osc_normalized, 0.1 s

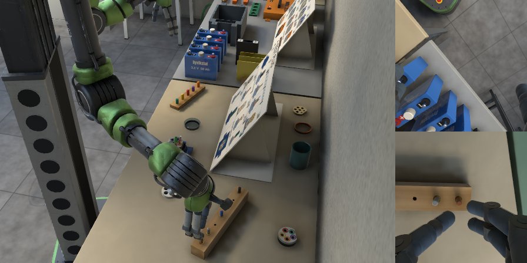R 349 -512 942, 0 -10 -100, -48 -88 9, 14, tips 0 -16 145, 12 15 146, -12 15 147. L 272 420 1042, 0 0 -100, -51 86 0, 126, tips 0 75 145, 12 -74 147, -12 -74 147. Base. Camera 303 -1180 1802, 5 77 -64, 100 -7 0

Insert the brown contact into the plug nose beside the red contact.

[0.003, -0.001, -0.030, 0.000, -0.007, 0.000, 0.78, 0.000, 0.000, 0.000, 0.000, 0.000, 0.000, 0.000, 0.000, 0.000, 0.000, 0.000, 0.000, 0.000, 0.000, 0.000, -1.00, 0.000, 0.000, 0.000, 0.000, 0.000, 0.000, 0.000, 0.000, 0.000, 0.000, 0.000, 0.000]
